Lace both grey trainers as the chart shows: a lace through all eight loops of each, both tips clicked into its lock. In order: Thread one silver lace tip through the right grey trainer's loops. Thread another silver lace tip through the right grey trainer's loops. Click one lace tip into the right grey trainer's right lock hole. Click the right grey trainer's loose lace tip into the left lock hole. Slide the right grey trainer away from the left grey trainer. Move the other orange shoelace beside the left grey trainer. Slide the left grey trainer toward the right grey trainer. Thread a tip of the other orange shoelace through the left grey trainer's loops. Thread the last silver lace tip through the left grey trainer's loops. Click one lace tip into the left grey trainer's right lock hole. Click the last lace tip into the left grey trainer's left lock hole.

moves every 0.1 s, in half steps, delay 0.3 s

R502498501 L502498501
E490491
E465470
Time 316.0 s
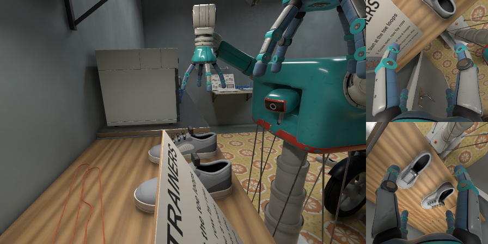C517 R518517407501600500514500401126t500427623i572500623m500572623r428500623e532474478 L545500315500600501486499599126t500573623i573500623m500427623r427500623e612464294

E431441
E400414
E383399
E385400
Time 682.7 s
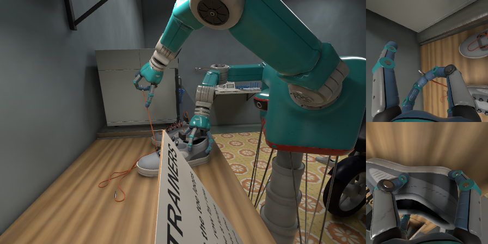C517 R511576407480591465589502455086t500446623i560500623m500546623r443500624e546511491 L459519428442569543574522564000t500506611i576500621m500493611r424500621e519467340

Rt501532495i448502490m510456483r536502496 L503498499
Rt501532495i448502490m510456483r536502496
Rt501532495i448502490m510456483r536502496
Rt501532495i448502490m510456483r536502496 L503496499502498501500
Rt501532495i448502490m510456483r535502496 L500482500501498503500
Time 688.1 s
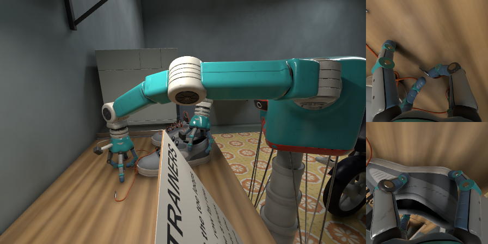C517 R511576407480592465589502455086t500446624i560500623m500546623r442500624e546510491 L443587394500600500403500477013t500513611i585500617m500487612r416500617e503508362

Rt501532495i448503489m512456483r535503496 L499504508
Rt501532495i448503489m512456483r535503496 L499510515i502500498
Rt501532495i448503489m512456483r535503496 L500508511i501500499
Rt501532495i448503489m512456483r535503496 L501504503
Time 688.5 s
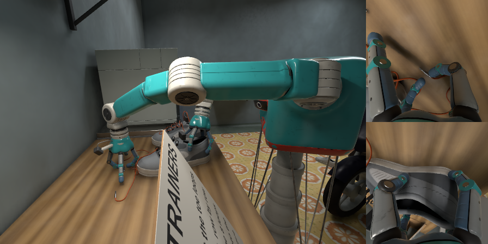C517 R511576407480592465589502455086t500446624i560500623m500546623r442500624e546510491 L443588395500600500403500477015t500514611i595500609m500486611r404500609e503509363

Rt501532495i447503489m512456483r535503497
Rt501532495i447503489m512456483r535503497 L503502499
Rt501532495i448503489m512456483r535503496 Lm500500501
Rt501532495i448503489m512456483r535503496 Lt500501501
Rt501532495i448503489m512456483r535503497
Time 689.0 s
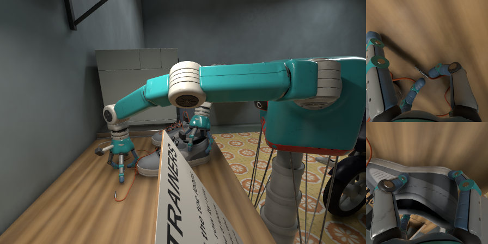C517 R511576407480592465589502455086t500446624i560500623m500546623r442500624e546510491 L443589396500600500403500477014t500513611i596500609m500486610r404500609e503511365

Rt501532495i448503489m512456483r535503497 L501498498
Rt501532495i448503489m512456483r535503497 L499496502500492500500
Rt501531496i448503490m512456483r535503497 L494496511499466502500
Rt501532495i449503490m512456483r535503497 L492498516499450502500
Rt501532495i449503490m512456483r534503497 L496500511500466500500
Rt501532495i447503489m512456483r534503497 L499502502500488500500
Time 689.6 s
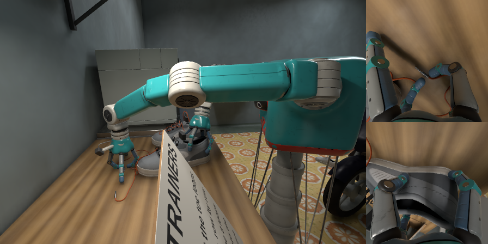C517 R511576407480592465589502455086t500446624i560500623m500546623r442500624e546510491 L442589397500600500404500472015t500514611i596500609m500486611r404500609e503511367

Rt501531496i447503489m512456483r534503497
Rt501531495i448503489m512456483r534503497 L503502499
Rt501531495i448503489m512456483r534503497 Lm500499501
Rt501531495i448503489m512456483r534503497
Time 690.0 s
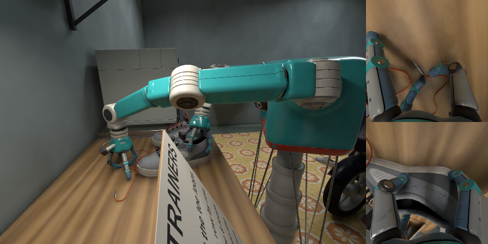C517 R511576407480592465589502455086t500446624i560500623m500546623r442500624e546510491 L441589399500600499412500452014t500514611i596500609m500486611r404500609e503513369

Rt501531495i448503489m512456483r534503497
Rt501531495i448503489m512456483r534503497
Rt501531496i448503490m512456483r534503497 Lt500495500m500504501
Rt501531496i448503490m512456483r534503497
Rt501531495i448503489m512456483r534503497 Lm500505500
Rt501531495i448503489m512456483r534503497 Lt500496500m500505500
Rt501531495i448503489m512456483r534503497 Lt500496501m500504501
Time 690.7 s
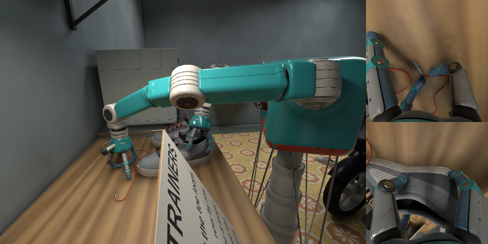C517 R511576407480592465589502455086t500446624i560500623m500546623r442500624e546510491 L441589399500600499412500452013t500513611i596500609m500487611r404500609e503513369

Rt501531496i448503490m512456483r534503497 Lt500496501m500504501
Rt501531496i448503490m512456483r534503497 Lt500496501m500504501
Rt501531495i447503489m512456483r534503497 Lt500495500m500506502
Rt501531495i447503489m512456483r534503497 Lt500498499m500503499
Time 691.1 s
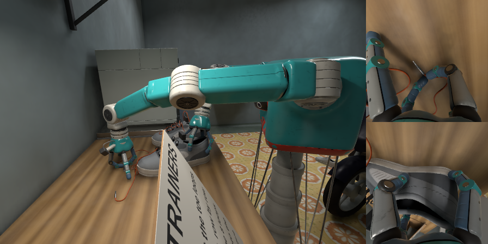C517 R511576407480592465589502455086t500446624i560500623m500546623r442500624e546510491 L441589399500600499412500452000t500506611i596500609m500494611r404500609e503513369

Rt501531495i447503489m512456483r534503497 Lt500490492i497500502m500514489r502500501
Rt501531495i448503489m512456483r534503497 Lt500483484i495500504m500523477r504500503
Rt501531495i449503490m512456483r534503497 Lt500480480i495500504m500527470r505500504
Rt501531496i449503490m512456483r534503497 Lt500480481i495500504m500527471r505500504
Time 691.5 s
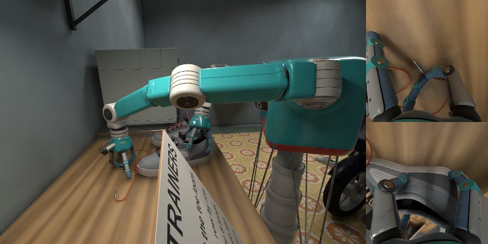C517 R511576407480592465589502455086t500446624i560500623m500546623r442500624e546511491 L441588399500600499412500452000t500506613i596500609m500494613r404500609e503512369

Rt501531495i448503489m512456483r534503497 L504500501i495500504r505500504
Rt501531495i448503489m512456483r534503497 L504494501t500481481i494500504r505500504
Rt501531496i448503490m512456483r534503497 L503488499i494500504r505500504
Rt501531495i449503490m512456483r534503497 L503480499t500481480i494500504r506500504
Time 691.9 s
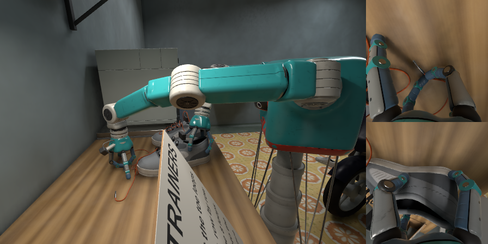C517 R511576407480592465589502455086t500446624i560500623m500546623r442500624e546510491 L441588399500600499412499452000t500505612i591500613m500495612r408500612e503513369

Rt501531496i448503490m512456483r534503497 L503472499i494500503r506500504
Rt501531496i448503490m512456483r534503497 L501468498i494500503r506500504
Rt501531495i448503489m512456483r534503497 L501464498i494500503r506500503
Rt501531495i447503489m512456483r534503497 L502466501i495500503r504500502
